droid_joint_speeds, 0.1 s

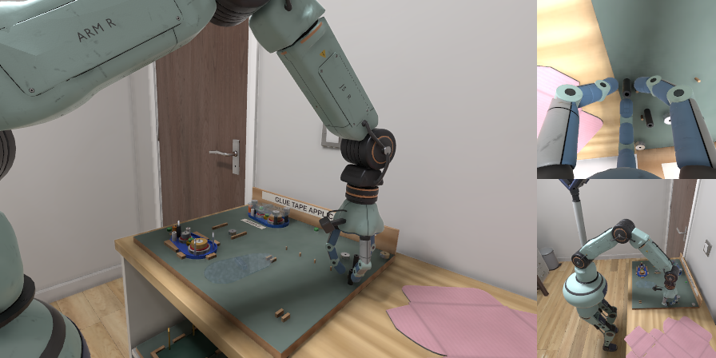R joints 20 44 87 3 44 -69, 525 -191 51, -1 0 -100, 67 74 0, 24, tips 0 -20 146, 17 10 147, -17 10 146. Torso joints 303. Base. Camera 15 -418 357, 72 66 -23, 68 -73 4

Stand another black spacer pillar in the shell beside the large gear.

[0.00, 0.00, 0.00, 0.00, 0.00, 0.00, 0.87, 0.000, 0.041, 0.000, -0.048, -0.030, -0.010, 0.042, -0.020, 0.000, 0.000, 0.000, 0.000, 0.00]
